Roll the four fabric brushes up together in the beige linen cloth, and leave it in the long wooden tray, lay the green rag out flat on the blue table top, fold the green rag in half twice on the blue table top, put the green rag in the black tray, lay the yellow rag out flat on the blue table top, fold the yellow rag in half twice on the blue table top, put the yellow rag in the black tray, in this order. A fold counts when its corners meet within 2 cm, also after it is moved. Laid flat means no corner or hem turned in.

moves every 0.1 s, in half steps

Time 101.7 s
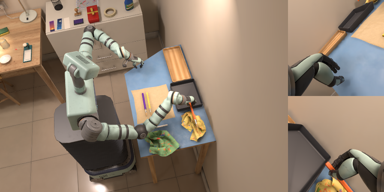C559 R543880460514599503596486523007t513529605i517549605m504548606e463867407 L458886546500600500402500482019t512477604i517445606m503445605e376830587

R436498530498502506500e491514501
R437500533498502506500e495510503
R437500535498502508500e500502500
R437502535498502508500e498500506
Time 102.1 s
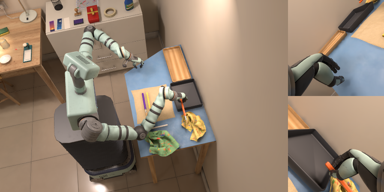C559 R529880467510600501597490521007t513529605i517549605m504548605e462870407 L458886546500600500402500482019t512477604i517445606m503445605e376830587

R439502535498502506500e497500510
R439504535498502506500e501496509
R439504535498502508500e504492508
R439504535498502508500e506486508
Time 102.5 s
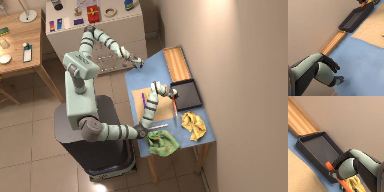C559 R517882474506600500598494520007t513529605i517549605m504548605e461870409 L458886546500600500402500482019t512477604i517445606m503445605e376830587

R437504535496500505500e508486509
R437504533496500505500e507484511
R438506531498502506500e509484511
R438506531e509480511
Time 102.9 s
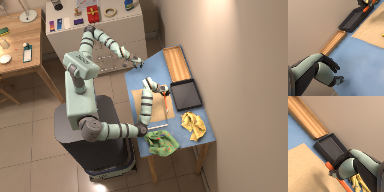C559 R502884483503600497598498519007t513529605i517549605m504548605e463867411 L458886546500600500402500482019t512477604i517445606m503445605e376830587

R439508527499500504500e509480511
R438506525e506482514
R436508524e503488516
R430508522e505482516
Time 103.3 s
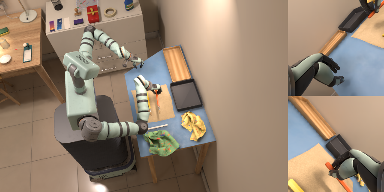C559 R488887489502600497598499519007t513529605i517549605m504548605e464863413 L458886546500600500402500482019t512477604i517445606m503445605e376830587

R424510520e507474517
R426512517e509470519
R431516514e510468522
R449522509e507474517
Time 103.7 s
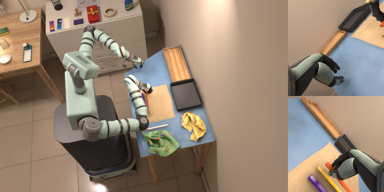C559 R472891493502600497598499519007t513529605i517549605m504548605e466857417 L458886546500600500402500482019t512477604i517445606m503445605e376830587

R469524505e499492510
R481526500
R490526499
R496516499499500502500
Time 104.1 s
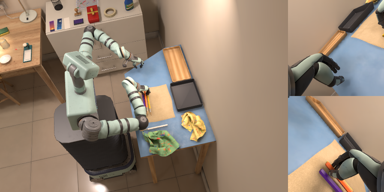C559 R469897494501600496598500519007t513529605i517549605m504548605e465858418 L458886546500600500402500482019t512477604i517445606m503445605e377830587

hold
hold
hold
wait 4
Rt500509497i500495498m500496498
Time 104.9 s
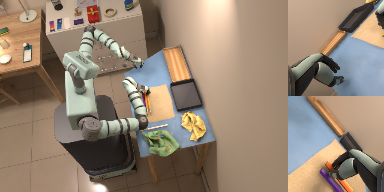C559 R469897494501600496598500519007t513529605i517549605m504548605e465858418 L458886546500600500402500482019t512477604i517445606m503445605e376830587

Rt499500500i500499500m500499500
Rt500499500i500501500m500501500
Rt500499500i500502500m500502500
Rt500497500i500504500m500504500
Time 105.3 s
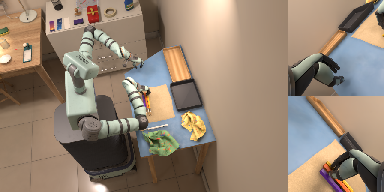C559 R469897494501600496598500519010t513527605i518550605m504549605e465858418 L458886546500600500402500482019t512477604i517445606m503445605e376830587

Rt500494500i500506500m500507500
Ri500505500
Rt500497500m499504500
hold
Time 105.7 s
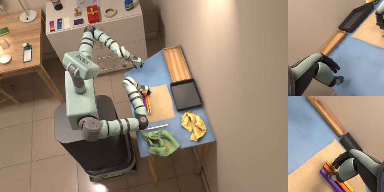C559 R469897494501600496598500519021t512522605i518556605m504556605e465858418 L458886546500600500402500482019t512477604i517445606m503445605e376830587

hold
hold
hold
R499490497 L499490497
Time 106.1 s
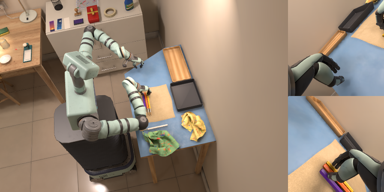C559 R469897494501600496598500519021t512522605i518556605m503556605e465858418 L458886546500600500402500482019t512477604i517445606m503445605e376830587

R499476497e492486498 L499476497e498488499
R499458497501500498500e484472497 L497458497e497474497
R497448497e480466498 L494448498e495464496
R495450496e478474497 L495448496e497464497
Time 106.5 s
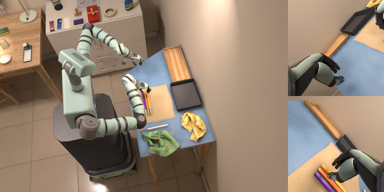C559 R469888494501600496598499519021t512522605i518556605m503556605e462853418 L458877546500600500402500482019t512477604i517445606m503445605e376824587

R497456497e475480499 L499456497e501472496
R501466498e471488497 L503466499e501478496
R501480498e463502499 L503480499e501484496
R499494497e466520500
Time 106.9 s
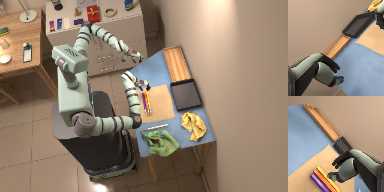C559 R470882494501600496598500519021t512522605i518556605m503556605e456851417 L458871546500600500402500482019t512477604i517445606m503445605e375818586

Re485518502 L497498497
R499500497500500500500
hold
hold
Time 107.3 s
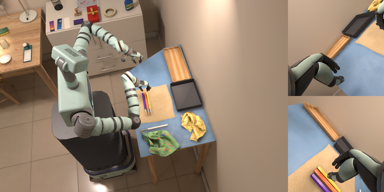C559 R470883494501600496598500519021t512522605i518556605m503556605e454853417 L458871546500600500402500482019t512477604i517445606m503445605e375818586

R500494485502494501500t500499500i500502500m500502500
R506494473502486501500
R512496462502480501500m500501500
R514498456502476501500
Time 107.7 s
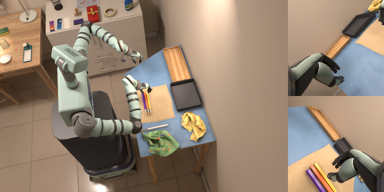C559 R471882489501600497596500528024t512521605i518558605m503558605e456853410 L458871546500600500402500482019t512477604i517445606m503445605e375818586

R515498452502474501500
R517496451500472500500
R515496452500472500500
R515498452502472501500
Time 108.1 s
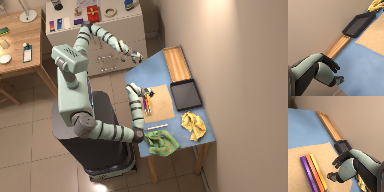C559 R475882478501600498587500550024t512521605i518558605m503557605e459851395 L458871546500600500402500482019t512477604i517445606m503445605e375818586

R515498452502472501500
R514496454502472501500
R514496454500472500500
R514498454499472502500
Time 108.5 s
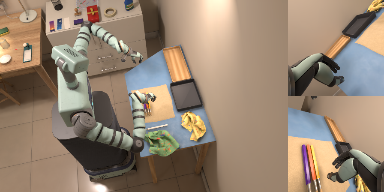C559 R479882468501600499574499568024t512521605i518558605m503557605e459849379 L458871546500600500402500482019t512477604i517445606m503445605e375818586

R514498456501472503500
R513498458502472501500
R513498458500472500500
R513496458500472500500
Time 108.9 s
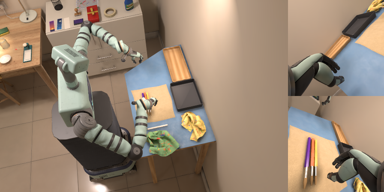C559 R482882459501600500557499582024t512521605i518558605m503557605e457845368 L458871546500600500402500482019t512477604i517445606m503445605e375817586

R513498458500472500500
R513498458499470502500
R513498460499472502500
R513498460500472500500
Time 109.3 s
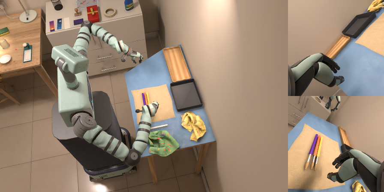C559 R485883450500600500538500592024t512521605i518558605m503557605e455841359 L458871546500600500402500482019t512477604i517445606m503445605e375817586

R513498460500472500500
R510498461500470500500
R510500461500470500500
R513504460500468500500
